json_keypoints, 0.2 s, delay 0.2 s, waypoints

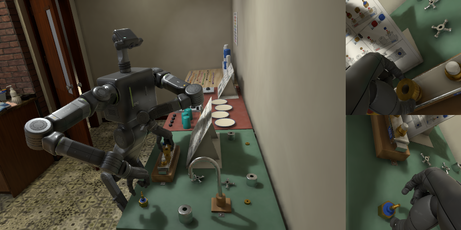R 313 -340 86, 0 0 -100, 19 98 0, 31, tips 15 15 124, 15 78 125, 6 43 74, -10 40 66, -21 39 60. L 235 -36 104, 0 1 -100, -86 -52 0, 21, tips 16 -22 124, 16 -71 125, 7 -45 62, -10 -43 56, -22 -42 51. Base. Camera 978 -911 747, -57 74 -36, 81 57 -11
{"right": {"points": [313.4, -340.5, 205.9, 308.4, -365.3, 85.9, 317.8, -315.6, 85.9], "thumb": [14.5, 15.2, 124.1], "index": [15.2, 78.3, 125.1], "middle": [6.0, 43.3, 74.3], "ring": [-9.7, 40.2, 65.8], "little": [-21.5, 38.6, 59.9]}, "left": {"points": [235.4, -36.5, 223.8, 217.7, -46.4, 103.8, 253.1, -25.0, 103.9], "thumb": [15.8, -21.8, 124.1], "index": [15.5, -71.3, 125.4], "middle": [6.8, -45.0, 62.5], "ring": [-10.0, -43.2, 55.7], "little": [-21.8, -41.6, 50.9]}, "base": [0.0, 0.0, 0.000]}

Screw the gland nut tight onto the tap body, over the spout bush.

{"right": {"points": [313.3, -340.1, 206.3, 308.3, -365.4, 86.4, 317.9, -314.7, 86.3], "thumb": [14.6, 15.0, 124.1], "index": [14.4, 78.8, 125.1], "middle": [6.0, 43.4, 73.8], "ring": [-9.8, 40.2, 65.5], "little": [-21.3, 38.6, 59.9]}, "left": {"points": [232.8, -36.6, 223.8, 212.0, -40.5, 103.9, 253.0, -32.7, 103.8], "thumb": [15.7, -20.4, 124.0], "index": [15.8, -72.2, 125.4], "middle": [6.8, -45.0, 62.4], "ring": [-10.2, -43.6, 55.4], "little": [-20.9, -40.3, 52.1]}, "base": [-0.1, 0.0, 0.001]}
